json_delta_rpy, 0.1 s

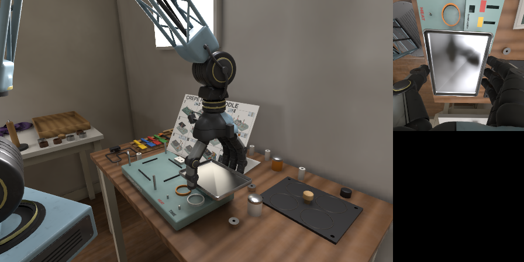R 429 -305 158, -1 -1 -100, 86 -51 0, 125, tips 0 -79 175, 30 70 177, 0 70 178, -30 70 178. Base. Camera -105 -478 484, 87 36 -34, 38 -93 -3

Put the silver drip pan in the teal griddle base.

{"arm": {"position": {"x": 11.4, "y": 20.9, "z": -0.3}, "grip": 0.72}}
